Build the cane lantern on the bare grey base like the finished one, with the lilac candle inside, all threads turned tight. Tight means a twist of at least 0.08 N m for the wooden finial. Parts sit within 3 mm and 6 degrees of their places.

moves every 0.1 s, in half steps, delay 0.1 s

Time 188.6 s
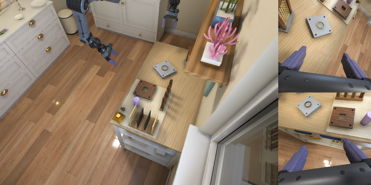C558 R451750488563578499498501400094e415624474 L560741573481580443402478502094e550692682

hold
B500498500
B501494501
B502488502
B502482503
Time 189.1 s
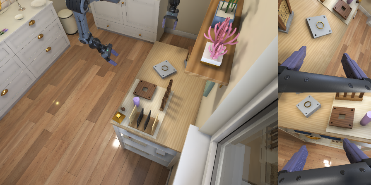C558 R450750487563578499498501400094e415624472 L559741572481580443402478502094e550692681

B503476503
B504470504
B505464505
B505459506
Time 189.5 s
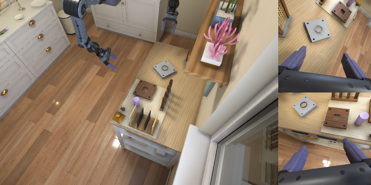C558 R449750476563577500499501400094e413624462 L557741562482580443402478501094e546692672

B506455506
B507451507
B507446507
B508442508
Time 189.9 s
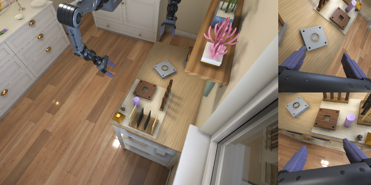C558 R446750456563577501501501400094e411624443 L552741544483580442402478499094e540692655

B508439508
B509436509
B509433509
B510431510
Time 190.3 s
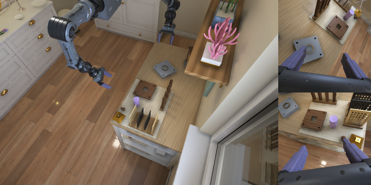C558 R443750429563578503504501400094e408624416 L547741520484580442403478496094e532692631

B510430510
B510429510
B510428510
B510428510
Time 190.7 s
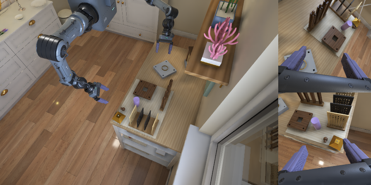C558 R440750399563578505507501400094e406624385 L542741493486580441403478493094e523692604

B509429510
B509430510
B510432509
B510433509
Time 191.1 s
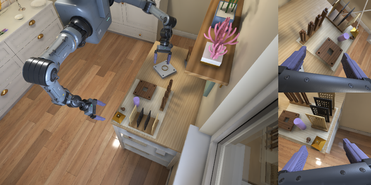C558 R439750368563578507510501400094e405624353 L537741465488580441403478490094e515692576

B509436509
B508439509
B507442508
B507446507
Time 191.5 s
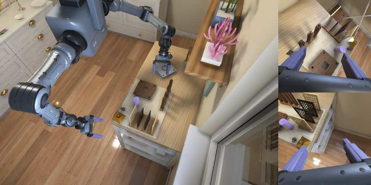C558 R438750341563578509512501401094e405624324 L534741441489580441403478488094e509692550

B507450507
B506455507
B506459506
B505465504
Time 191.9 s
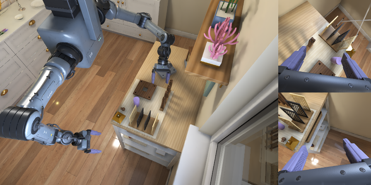C558 R438750320562578510515501401094e405624301 L531741422491580441404478486094e504692529

B504470504
B503476504
B502481503
B502487501
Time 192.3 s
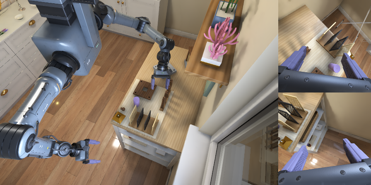C558 R438750307562578511516501401094e406624288 L530741411491580440404478484094e502692517

B501494501
hold
hold
hold
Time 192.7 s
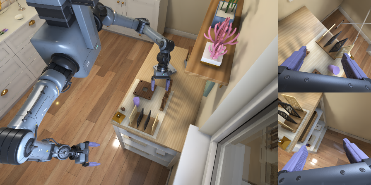C558 R438750305562578511516501401094e406624284 L530741409492580441404478484094e501692514

hold
hold
L485514505497500497476
L469530509494500495500
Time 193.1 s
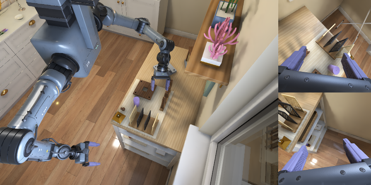C558 R438750305562578511516501401094e406624284 L530741409492580440404478484094e501692514

L452550516494500492500
L444558519493500490500
L436564522490500488500
L434566523490500488500
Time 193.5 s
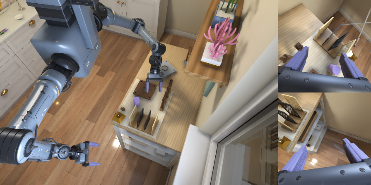C558 R438750305562578511516501401094e406624284 L519753412497577436402484485076e493698522

L434568523490500488500
L436566522490500488500
L433568522488500489500
L436566522488502489500
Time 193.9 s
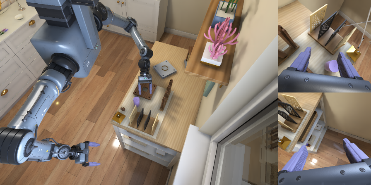C558 R438750305562578511516501401094e406624284 L505767417504572430401492486070e478703534

L438562522490502488500
L444556519491500489500
L457544514493500493500
L472528509494500495500
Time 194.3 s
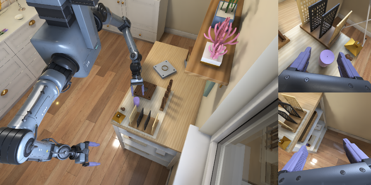C558 R438750305562578511516501401094e406624284 L492781422508566425401499488070e465706540

L487512505
L496504502
hold
hold
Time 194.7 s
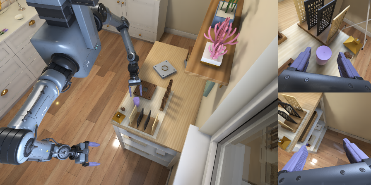C558 R438750305562578511516501401094e406624284 L489783423510564424401500488070e461707541

L501516490500502500500
L504532481
L504542476
L502544474
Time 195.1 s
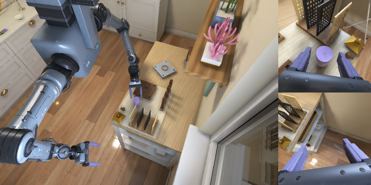C558 R438750305562578511516501401094e406624284 L490788420509564424401500489070e462709539

L502542474
L504540476
L504536481
L501528484
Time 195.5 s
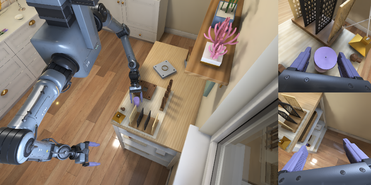C558 R438750305562578511516501401094e406624284 L490797415509564424401500489070e462715531

L500516492
hold
L501500501
hold
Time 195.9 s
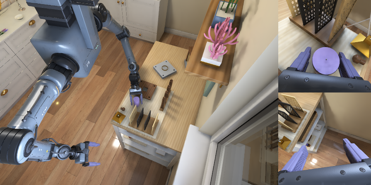C558 R438750305562578511516501401094e406624284 L490800413509564424401500489070e462717528

hold
hold
L500500500500500500477
hold
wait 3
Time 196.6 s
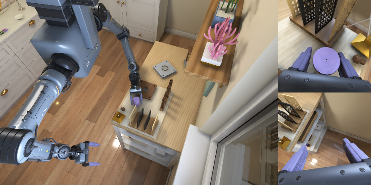C558 R438750305562578511516501401094e406624284 L490800413509564424401500489059e462717528

hold
hold
L499500501500500500492
hold
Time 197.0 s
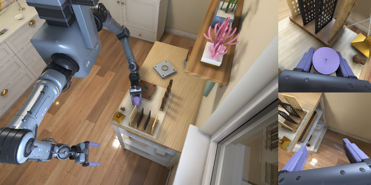C558 R438750305562578511516501401094e406624284 L490800413509564424401500489054e462717528

hold
L500500500
L500492500
L500478500
L509460508500496500500
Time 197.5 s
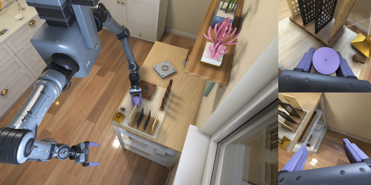C558 R438750305562578511516501401094e406624284 L490799413509564424401500489054e462717528

L518444522500488500500
L534444546500478500500
L553458569500472500500
L563474584500468500500
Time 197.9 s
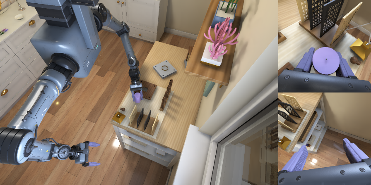C558 R438750305562578511516501401094e406624284 L494789418516565425402500480054e461712536

L566486590499468499500
L568496591499470499500
L569500593500472500500
L566500593500472500500
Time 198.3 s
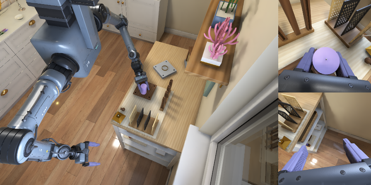C558 R438750305562578511516501401094e406624284 L509785438533564431410500457054e458703546

L566500593500470500500
L566500593500470500500
L566498593500472500500
L565500594500472500500
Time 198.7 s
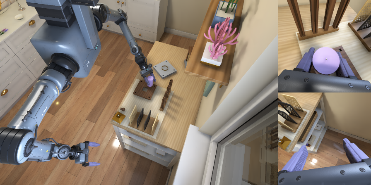C558 R438750305562578511516501401094e406624284 L524786458547564439421500439054e457697552

L564500593500470500500
L565500594500470500500
L567500596501470499500
L565502594501472499500
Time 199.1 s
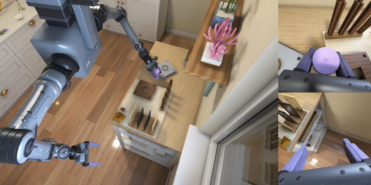C558 R438750305562578511516501401094e406624284 L538786478559564451436499423054e456693555

L564506593500472500500
L562510592500470500500
L561516587500472500500
L547518572500476500500
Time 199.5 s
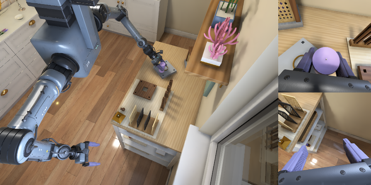C558 R438750305562578511516501401094e406624284 L553787499568564465455500411054e457692555

L534516551500482500500
L519510529503490500500
L507504513
L500500503500500500500
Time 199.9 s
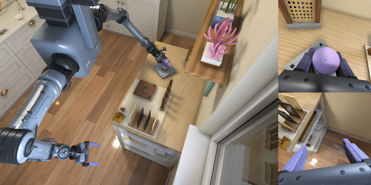C558 R438750305562578511516501401094e406624284 L561790511572564475467500406054e458695552

hold
L500500500
L500502500500500503500
L497508500502500507500
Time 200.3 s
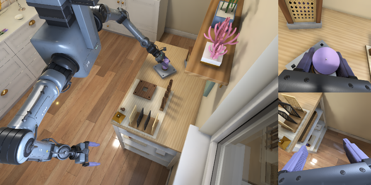C558 R438750305562578511516501401094e406624284 L561791511573564475467500406054e459695552

L496510502502500507500
L497510503502500504500
L499510501502500504500
L500510500
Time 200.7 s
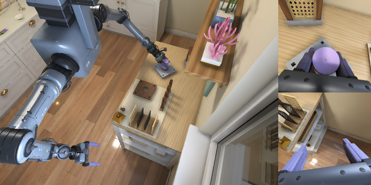C558 R438750305562578511516501401094e406624284 L560793512570567476467500406054e459696552

L501510499
L497512500
L497514500
L497500500500500500500
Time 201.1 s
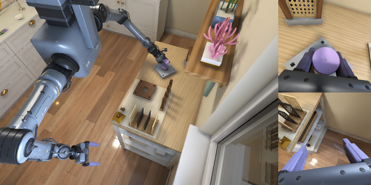C558 R439750305562577511516501401094e406624284 L561794512569568475467499406054e460696551

hold
hold
hold
hold
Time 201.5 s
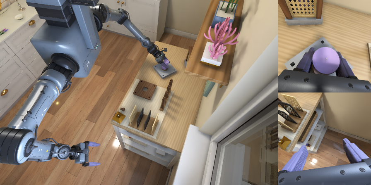C558 R438750305562578511516501401094e406624284 L561794512569568475467499405054e460696551

hold
L497494500503500500500
L497488500
hold
hold
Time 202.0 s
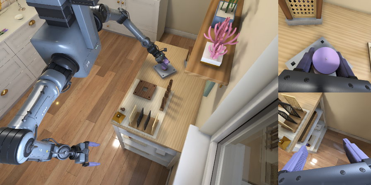C558 R438750305562578511516501401094e406624284 L560793512569568476467500405054e460695552

L500498500
hold
hold
L503500500498500496500
L503500500496500493500
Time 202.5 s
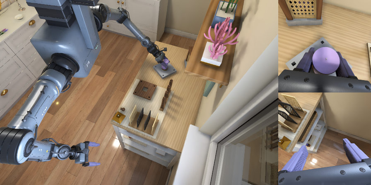C558 R438750305562578511516501401094e406624284 L560792512569568476467500405054e460695552

L500504500497500494500
L500506500
L500508500
L501508501
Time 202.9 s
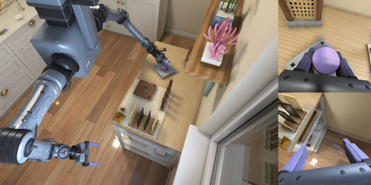C558 R438750305562578511516501401094e406624284 L560793512571565475467499406054e459696551

L501510501
L500500500
L497498500
hold
